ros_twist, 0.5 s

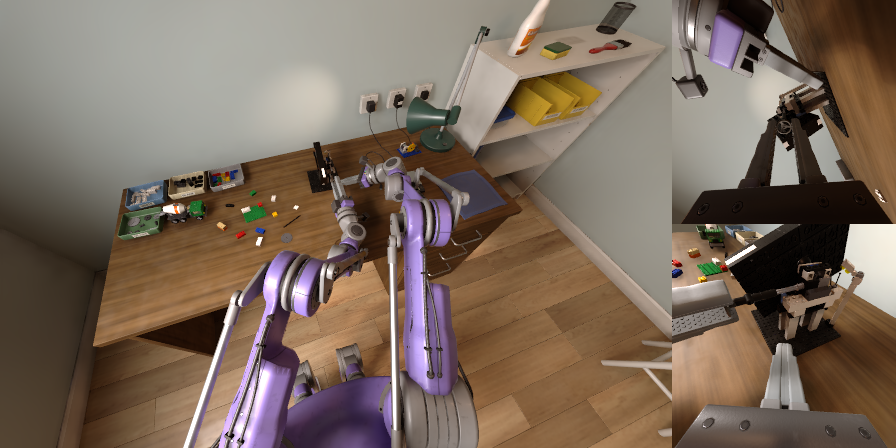R 677 -262 18, 48 69 -53, 82 -57 -1, 0. L 626 -225 87, 100 -8 4, 7 37 -93, 21. Camera 25 -22 762, 52 -18 -83, -32 -95 0

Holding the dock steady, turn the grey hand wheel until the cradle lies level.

right_twist: {linear: {x: 0.000, y: 0.000, z: 0.000}, angular: {x: 0.00, y: 0.00, z: 0.00}}
right_gripper: {position: 0.000}
left_twist: {linear: {x: 0.000, y: 0.000, z: 0.000}, angular: {x: 0.01, y: 0.00, z: 0.00}}
left_gripper: {position: 0.035}
